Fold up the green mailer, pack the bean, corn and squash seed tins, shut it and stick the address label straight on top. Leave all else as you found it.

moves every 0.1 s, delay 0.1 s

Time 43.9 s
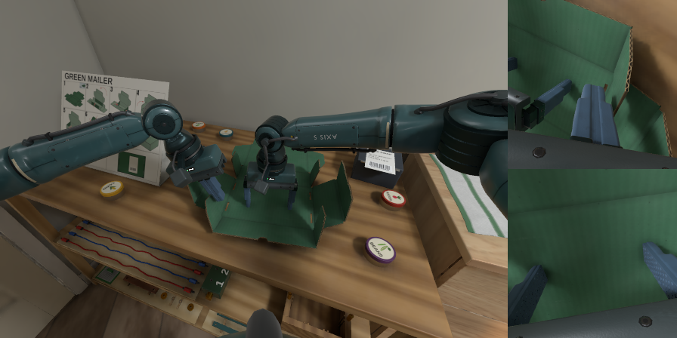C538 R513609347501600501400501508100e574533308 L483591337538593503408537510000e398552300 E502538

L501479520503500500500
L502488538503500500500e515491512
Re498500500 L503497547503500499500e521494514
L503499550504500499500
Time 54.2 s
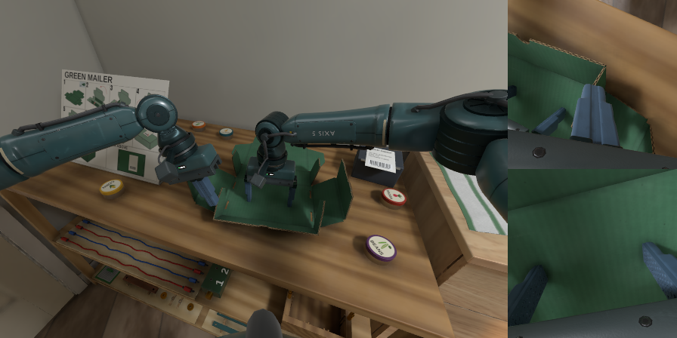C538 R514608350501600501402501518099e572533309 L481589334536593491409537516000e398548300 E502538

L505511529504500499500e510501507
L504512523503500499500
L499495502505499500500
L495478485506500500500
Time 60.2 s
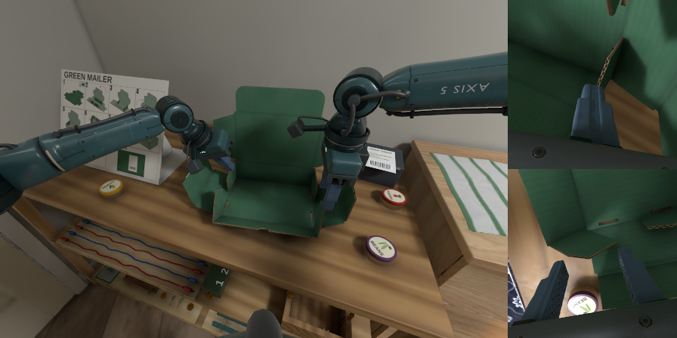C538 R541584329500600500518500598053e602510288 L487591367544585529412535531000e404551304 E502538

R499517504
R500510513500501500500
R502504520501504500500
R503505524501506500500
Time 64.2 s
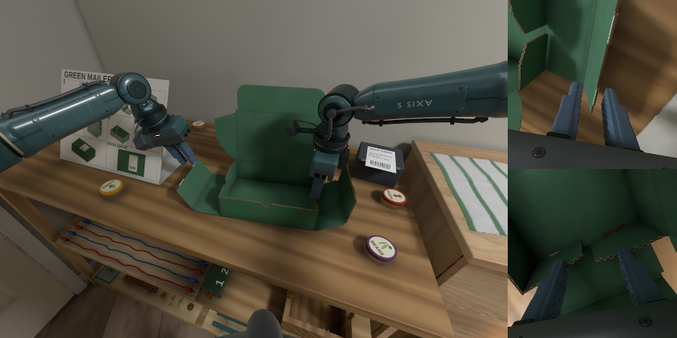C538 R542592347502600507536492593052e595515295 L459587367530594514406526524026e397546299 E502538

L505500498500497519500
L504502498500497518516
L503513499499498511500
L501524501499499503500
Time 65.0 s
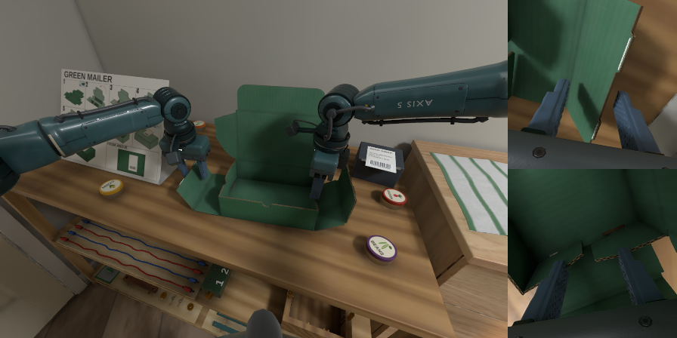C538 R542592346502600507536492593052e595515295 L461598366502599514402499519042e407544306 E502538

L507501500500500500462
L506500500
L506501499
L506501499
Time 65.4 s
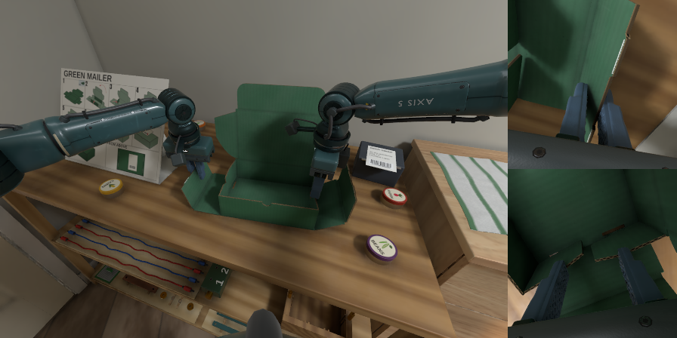C538 R542592347502600507536492593052e595515295 L465598365503599514402500519009e408544306 E502538

L503501501
L501502502
L501502501
L501499501
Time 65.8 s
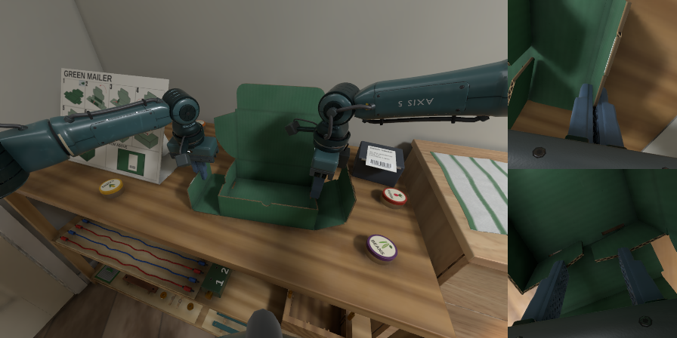C538 R542592347502600508536492593052e595515295 L467598365503599514402500519002e409544307 E502538

L504489500501499505500
L509478500502499509500
L514475499502498511500
L518478498502497512500
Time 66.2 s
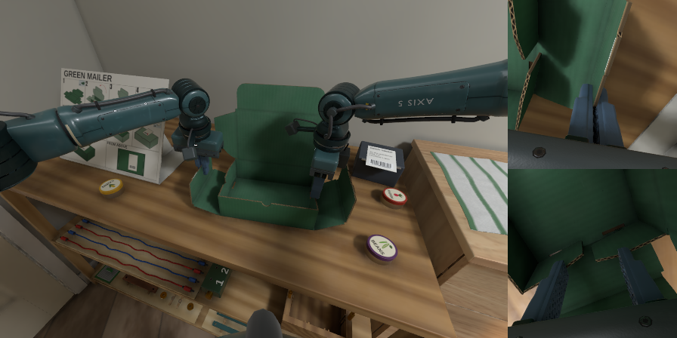C538 R542592346502600507536492593052e595514295 L469591364493598516402490519002e413541309 E502538

L521482497502497512500
L524484496502497512500
L526488496502497511500
L524492496501497508500
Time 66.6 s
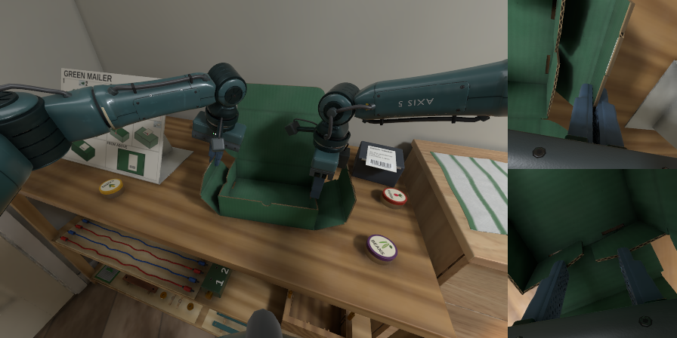C538 R542592347502600508536492593052e595514295 L478583362474595520406471516003e426534313 E502538

L510497499500498499500
L492503503498500489500e477501496
L483506505497501485500
L483507505498501486500
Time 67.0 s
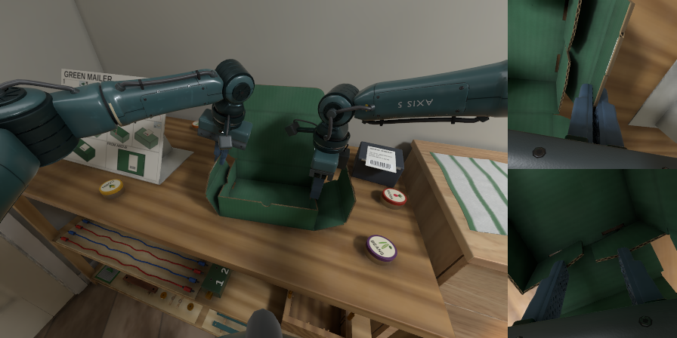C538 R542592347502600508536492593052e595515295 L480583362479596518404476517002e429533313 E502538

L484509504498500486500
L486509504498501487528
L491506503499500492500
hold
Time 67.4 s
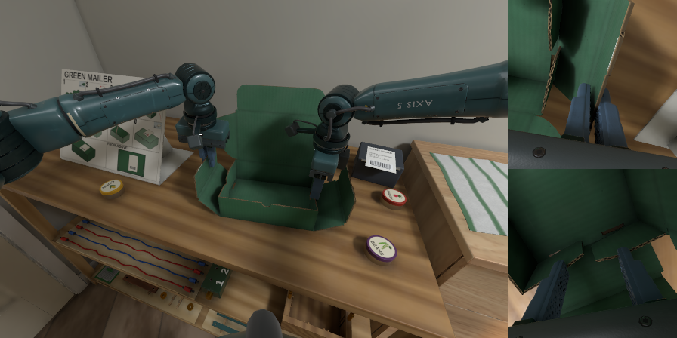C538 R542592346502600508536492593052e595515295 L473586364499599515402496519011e416538310 E502538

hold
hold
hold
L500498501500500500494
L498483501
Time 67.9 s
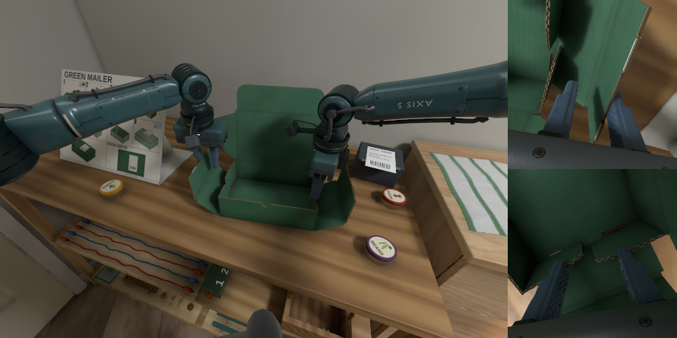C538 R542592347502600508536492593052e595515295 L473586364499599515402496518030e414539309 E502538

L493469502499501499500
L486474504499501495500
L480487506500501491500
L477497507500502487500
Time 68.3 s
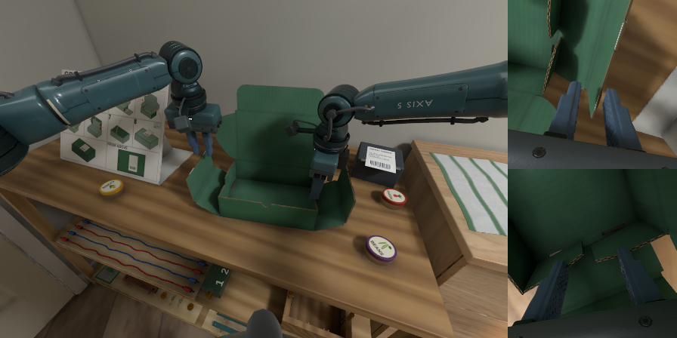C538 R542592347502600508536492593052e595515295 L469576364503599515402500519024e412535308 E502538

L477502507500503486500
L477503507500502486500
L479503506500502487500
L487502504500502492500
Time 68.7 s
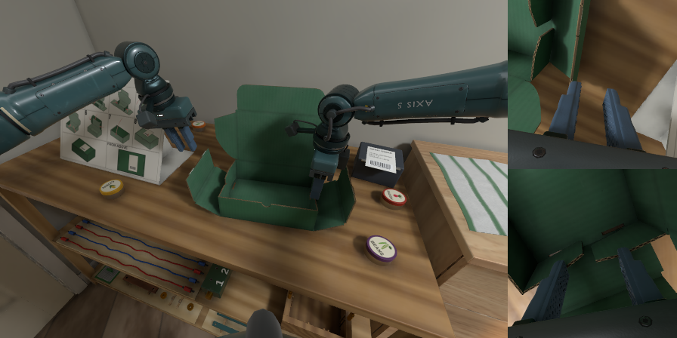C538 R542592346502600508536492593052e595515295 L459576367523596514405520522024e401540302 E502538

hold
L501501501499500500500
hold
hold
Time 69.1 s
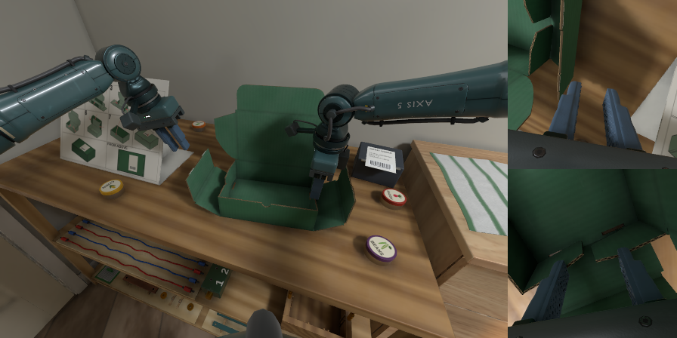C538 R542592347502600508536492593052e595515295 L456576368530594513407527524024e398542300 E502538

L500501501
hold
L503513501500500498500e498503499
L507534500500501494500e494513496
L511549499500502491500
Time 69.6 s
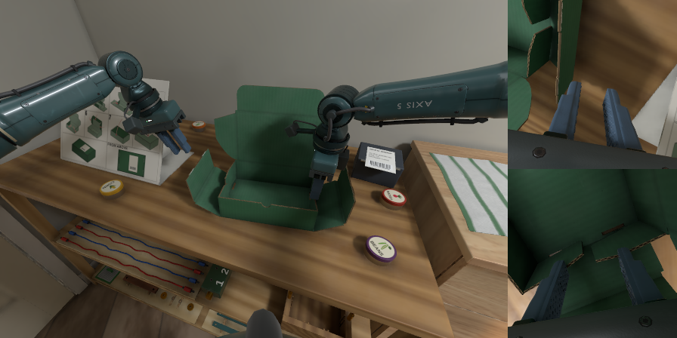C538 R542593347502600508536492593052e595515295 L457580368533594513407529524024e398543300 E502538

L514552499500502488500
L521534498499503486511
L528506496497503485500
L533487495495503485513
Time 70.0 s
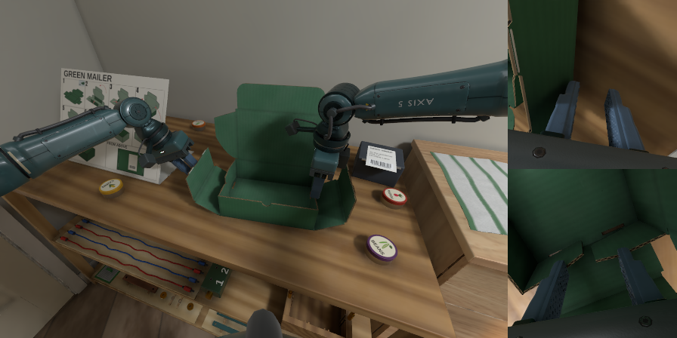C538 R542592346502600508536492593052e595514295 L464596366550586510415546527032e396553298 E502538

L535486495494503486500
L535490495495502491503
L534493495498500499500
L531496495500499506503e514489511
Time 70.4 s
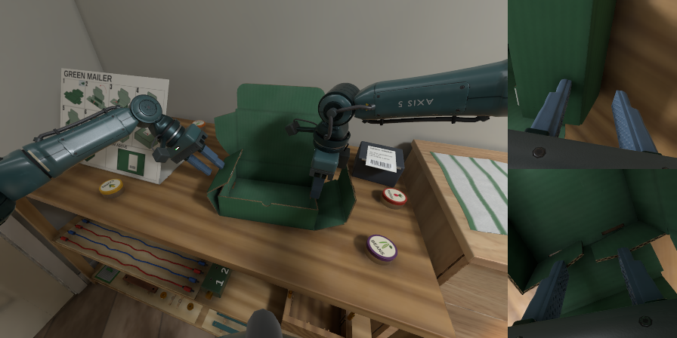C538 R542592347502600508536492593052e595514295 L479590364564577502425561526043e401556301 E502538

L522501496502498512500
L514504498503497516500
L510506499503497518500
L508506499504497518505
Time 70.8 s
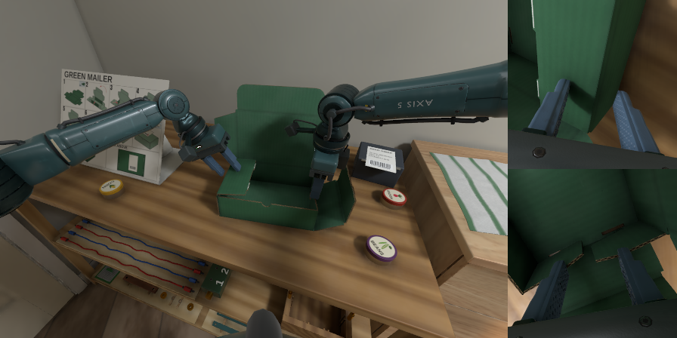C538 R542592347502600508536492593052e595515295 L488591362548588507414545525046e407551306 E502538

L506507499505497517500
L504509500506496516500
L503510500506496517500
L502510501507497515500
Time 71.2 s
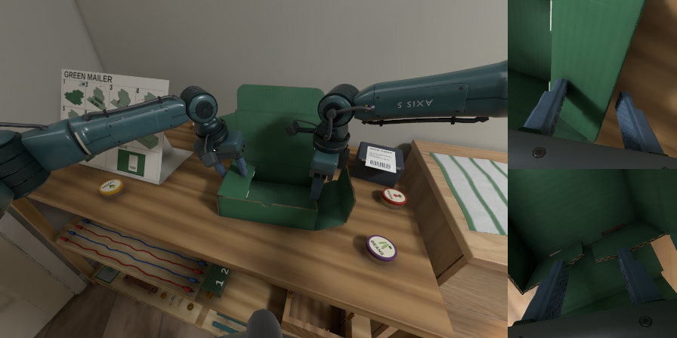C538 R542592347502600508536492593052e595515295 L490594361523596517404519522051e414545310 E502538

L501510501508497510500
L500511503509498505495
L499512504509499502500
L498512504510499500490e492501498
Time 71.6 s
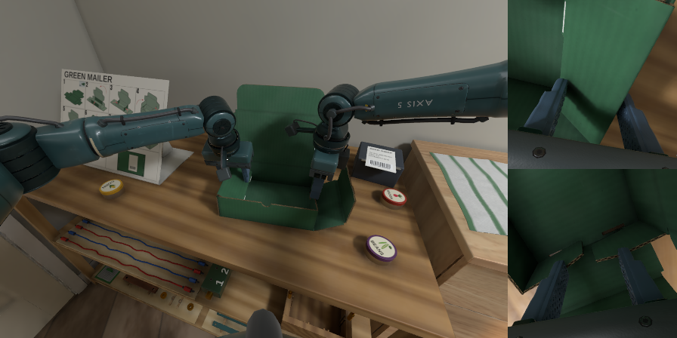C538 R542592347502600508536492593052e595515295 L491597362510595530402504521047e418543311 E502538

R502512499 L497509504511499499500
L496507504511500499493
L496507504509500500500
R502512499499500499497 L496506505508499500491
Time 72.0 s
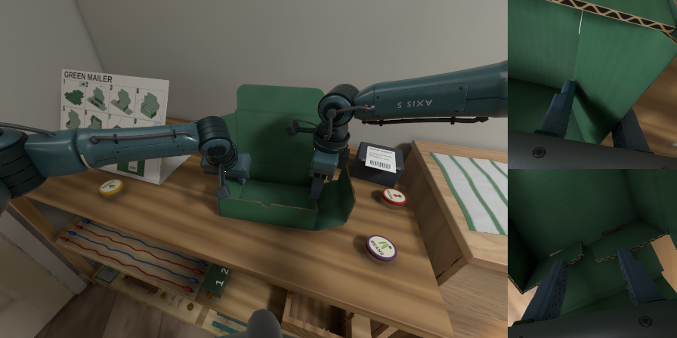C538 R542592347502600508536492593052e595515295 L489600363511588545402502520034e415544310 E502538

R502512499498500500500 L495505504507499500500
R501513498497500500500 L494505505506499500490
R502513498496500500500 L493505505505499501490
R502514498496500501500 L493505504504499500490
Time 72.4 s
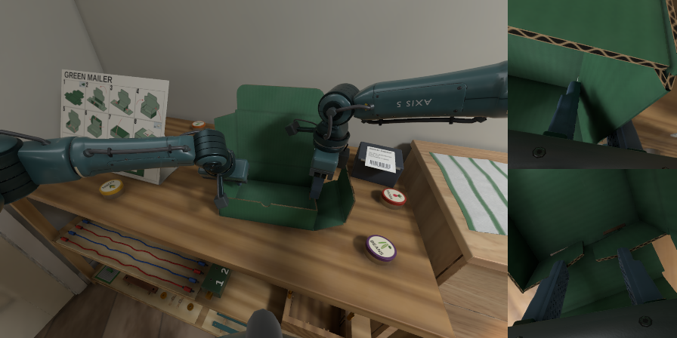C538 R542592347501600506536494593051e595515296 L489601363512583555402501520024e412546309 E502538

R501514498495500501500 L492504504503499500490
R501514497 L493504504502499501490
L494503504
R501514497496500500500
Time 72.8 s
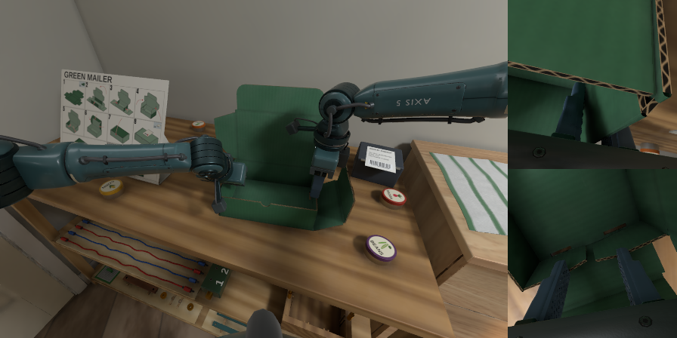C538 R542592347500600504536496593050e595516296 L488602364513580558402501520016e410547308 E502538

hold
hold
L495501503500498501490
hold
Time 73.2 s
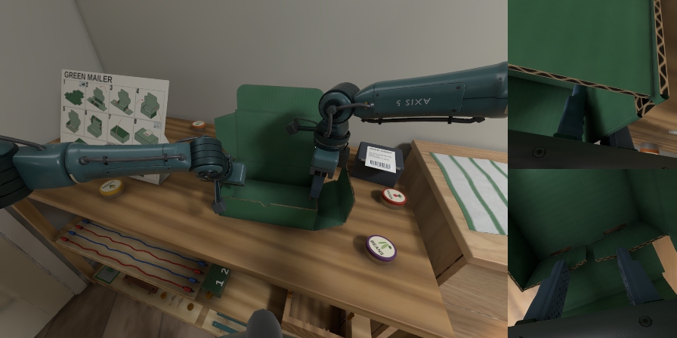C538 R542592347500600504536496593049e595516296 L487602364513580558402501520013e410547308 E502538

L497501503500499501496
R501514497 L497501503
hold
hold
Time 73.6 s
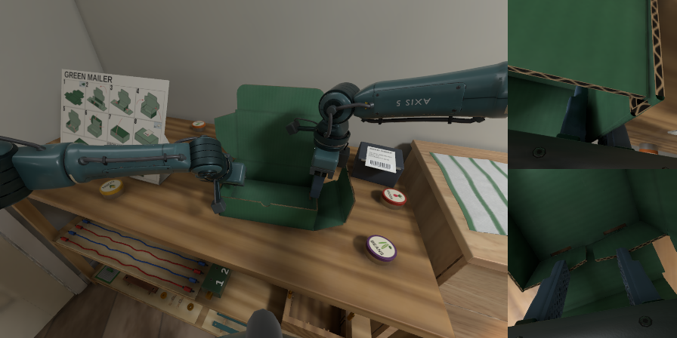C538 R542592347500600504536496593049e595516296 L487602364513580558402501520011e410547308 E502538

hold
hold
hold
hold
